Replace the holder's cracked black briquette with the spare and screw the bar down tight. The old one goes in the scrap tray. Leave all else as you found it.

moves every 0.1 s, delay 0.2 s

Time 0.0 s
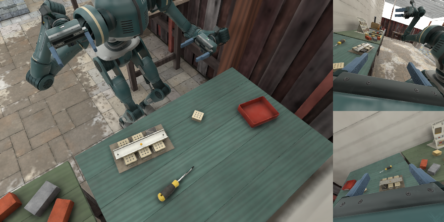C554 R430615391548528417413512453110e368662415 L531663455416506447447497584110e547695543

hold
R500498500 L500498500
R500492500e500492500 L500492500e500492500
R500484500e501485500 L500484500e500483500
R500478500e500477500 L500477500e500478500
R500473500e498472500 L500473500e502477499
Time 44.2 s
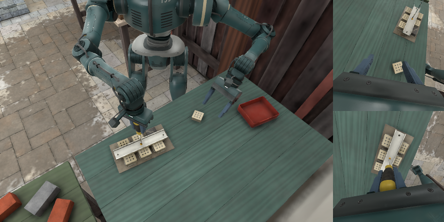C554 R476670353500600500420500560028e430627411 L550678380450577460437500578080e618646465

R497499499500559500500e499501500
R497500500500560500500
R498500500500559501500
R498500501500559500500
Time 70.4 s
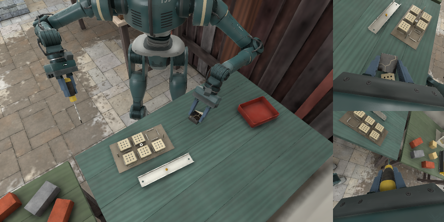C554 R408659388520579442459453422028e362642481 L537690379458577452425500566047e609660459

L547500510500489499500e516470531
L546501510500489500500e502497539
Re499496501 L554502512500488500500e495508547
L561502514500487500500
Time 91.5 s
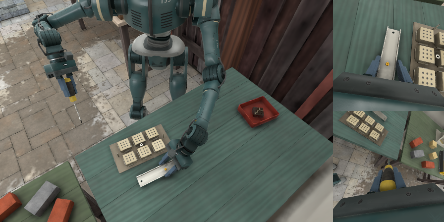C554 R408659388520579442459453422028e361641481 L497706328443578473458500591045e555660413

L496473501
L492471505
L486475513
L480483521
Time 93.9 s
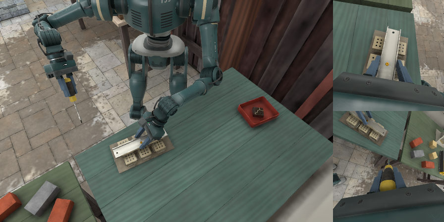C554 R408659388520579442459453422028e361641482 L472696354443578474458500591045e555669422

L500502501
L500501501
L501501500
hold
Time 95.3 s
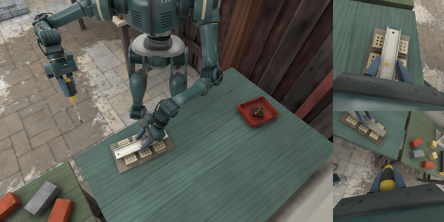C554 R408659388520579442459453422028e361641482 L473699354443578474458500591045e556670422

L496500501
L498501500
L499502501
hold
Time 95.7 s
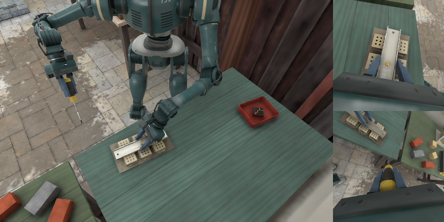C554 R408659389520579442459453422028e361641481 L472700354443578474458500591045e555670422

hold
hold
L500499500500500500500
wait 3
L500500500500500500514
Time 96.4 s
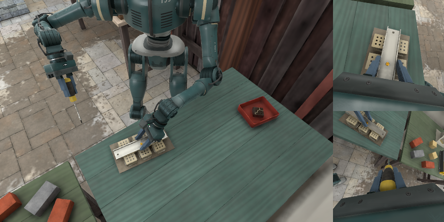C554 R408659389520579442459453422028e361641482 L472700354443578473458500591045e555670423

hold
hold
hold
R504500498501500500500 L500498500
R515501492504499502500 L499493500
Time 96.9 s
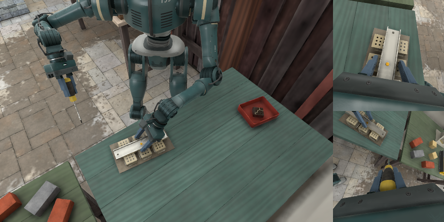C554 R408659389520579442459453422028e361641482 L472700354443578473458500591059e555670423

R528501485507498503500 L500485501501500500482
R542501479510497505500 L505478502
R550501475512497506500 L516476505500499500500
R553499474513497507500 L534480512500497500500
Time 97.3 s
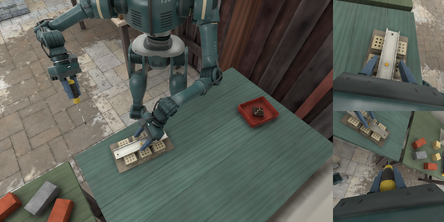C554 R416660384519584448462458418028e369648463 L472695354443578474458500591051e556669421

R553499474513497506500 L548487517500495500500
R552499475513497506500 L553491519500495501500e544506524
R553500474513496506500 L554491520500495501500e544504527
R552499474512497506500e550472456 L554492519500496500500e543499527
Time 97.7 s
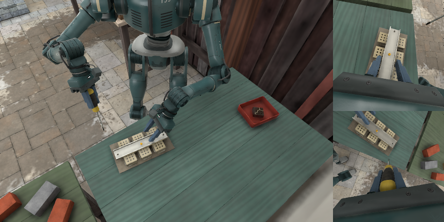C554 R438661373513594467468473409028e390648433 L488687359444578470453500588041e572670427

R551499474512497505500e552467462 L554492519500496500500e543495529
R551499474513497505500e560467467 L555492519500495500500
R548500476512497505500 L554492519500495500500
R539499481509498504500 L555491519500495500500
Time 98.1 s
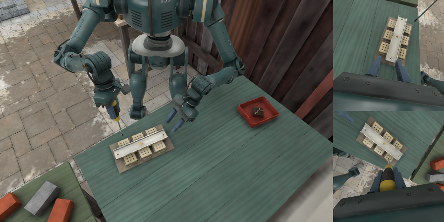C554 R458660363506599485474487404028e407639419 L508684366446577466448500585041e586669436

R526499487505499502500 L554491519500495501500
R513500493502499500500 L553491519500495501500e537475540
L548492517500496500500e530475536
R500500499 L538493513500497500500e521478528
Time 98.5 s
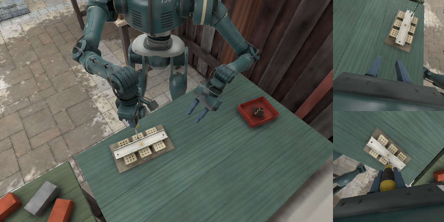C554 R474660355500600500477499403028e430628411 L532681374448577462441500581041e604662452

L526495508500498500500
L514498504
hold
L501501500
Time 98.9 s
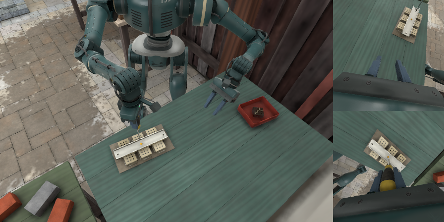C554 R475660354500600500478500402028e432627411 L550678380450576459437500578041e615652465

R500500500
hold
hold
R500501500501478500500
R499503501501455500500
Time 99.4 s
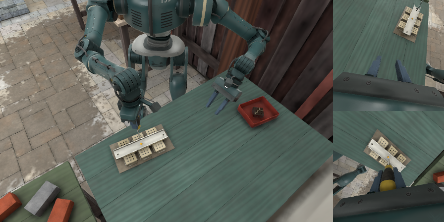C554 R475660354500600500478500402028e432627411 L550678380450576459437500578041e615652465

R499504501500446500500
R499504500500446500500
R499503500500446500500e495496500
R499503500500445499500
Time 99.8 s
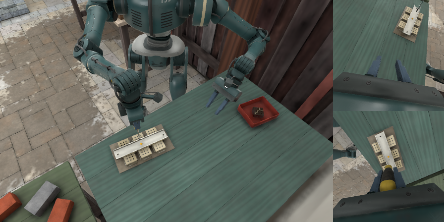C554 R475662354500600500539500408028e431627411 L550678380450576459437500578041e615652465

R499503500500445499500
R499503499500445500500
R500503499500446500500
R500503499500445500500e498494499
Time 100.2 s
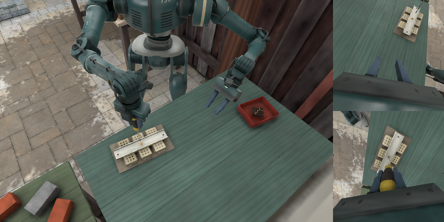C554 R474663354500600500593500464028e429626411 L550678380450576459437500578041e615653465

R500503500500445500500
R500503500500445500500
R501503500500446500500
R501502499500445500500
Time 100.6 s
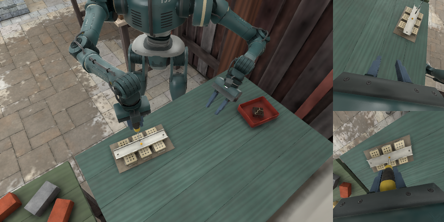C554 R475665354500600500591500542028e428624411 L550678380450576459437500578041e615653465

R501502499501445500500
R501502500501445500500e500495500
R501502500500445499500
R501502500500445499500
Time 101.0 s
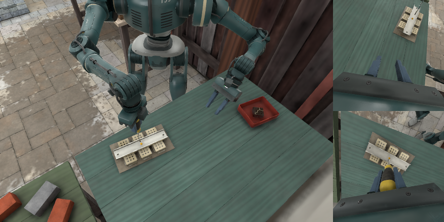C554 R475666354500600501532499595028e429623411 L550678380450576459437500578041e615653465

R501502501500445500500
R501502501500445500500
R501502501500445499500e497496500
R501502501500445499500
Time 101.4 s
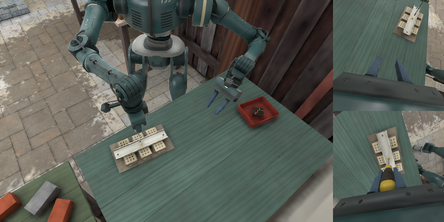C554 R475667354500600500445499583028e428622411 L550678380450576459437500578041e615653465

R500501501500446500500
R500501501500445500500
R500500501500446500500
R500500501500450499500
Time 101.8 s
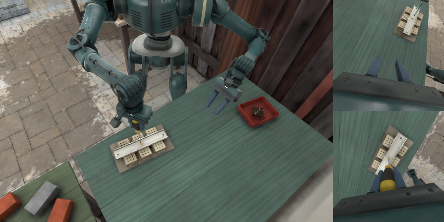C554 R476668354500600500404500528028e428621411 L550678380450576459437500578041e615653465

R500500501500468499500
R500500500500488500500
hold
R501500500500500500500
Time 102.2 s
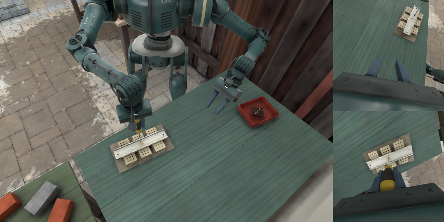C554 R476668355500600500405500470028e427621411 L550678380450576459437500578041e615653465

hold
hold
R500503500
R501506499
R501506499
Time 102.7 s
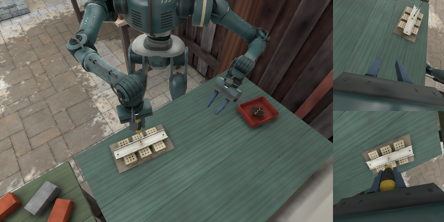C554 R476668354500600500405500470028e427621411 L550678380450576459437500578041e615653465

R500505500
R500504501
R500504500
hold
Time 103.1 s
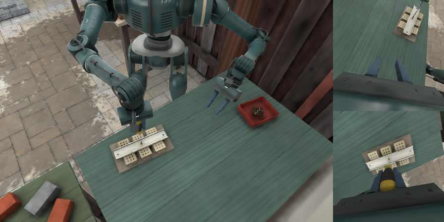C554 R476671354500600500405500470028e427623411 L550678380450576459437500578041e615653465

L500500500
hold
hold
R500503500500513500500e499499500
R500504499500527500500
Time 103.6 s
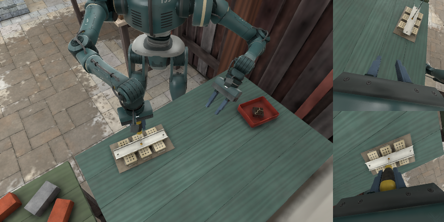C554 R476671354500600501405500470028e428623411 L550678380450576459437500578041e615653465

R500503499500533500500
R500503499499535500500
R500503499499543500500
R499504499500552500500
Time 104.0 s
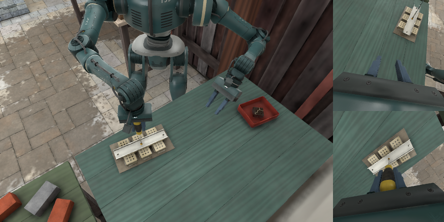C554 R476671354500600501400500507028e428623411 L550678380450576459437500578041e615652465

R499504498500556500500e500501500
R499504499500558500500
R499504499500558500500
R499504499500558501500
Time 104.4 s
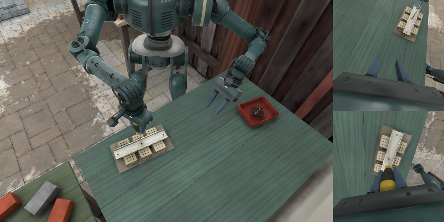C554 R476671354500600501424500565028e428623411 L550678380450576459437500578041e615652465

R499504499500558501500
R498504500500558501500
R498504500499558500500
R498504500499558500500e497504500
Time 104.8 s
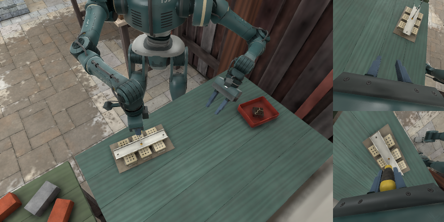C554 R476671354500600501498499600028e429625411 L550678380450576459437500578041e615653465

R499504500500558501500
R499504501500558501500
R499504501500557501500
R499504501500558500500
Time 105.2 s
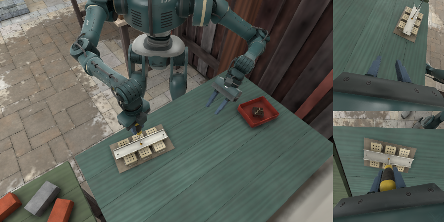C554 R475671354500600500574500568028e428627411 L550678380450576459437500578041e615653465

R499504501500558500500
R500504501500558500500e500505501
R500504501500557500500
R501504501500557500500
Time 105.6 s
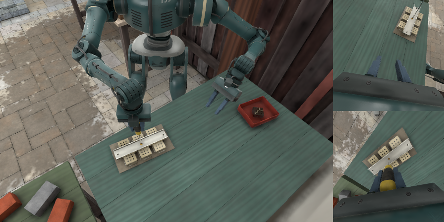C554 R475671354500600500598500480028e429630412 L550678380450576459437500578041e615652465

R501504501501557500500
R501504501501558500500
R501504501500558500500
R501504500500557500500e503506501
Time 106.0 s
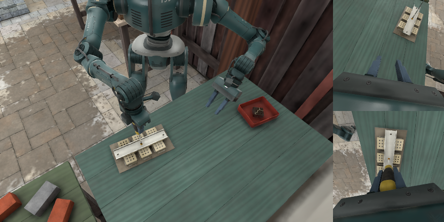C554 R475671355500600500560500420028e430631412 L550678380450576459437500578041e615652465

R502504500500557500500e504505501
R502503500500554500500e505506501
R501500500500535500500
R500496500500510499500
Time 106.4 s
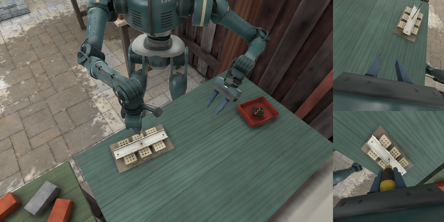C554 R476671355499600500470500404028e432634413 L550678380450576459437500578041e615652465

R500496500500479499500
R500497500500454499500
R499499500501443500500
R498499500501442500500
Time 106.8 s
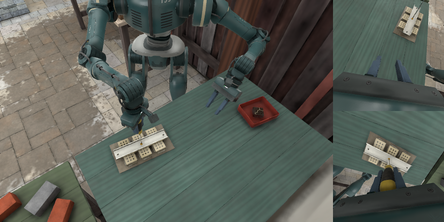C554 R476670355500600500473500404028e431634413 L550678380450576459437500578041e615652465

R498500500500441500500e494492498
R499500500500441499500
R499500500500440499500
R499500499500441500500
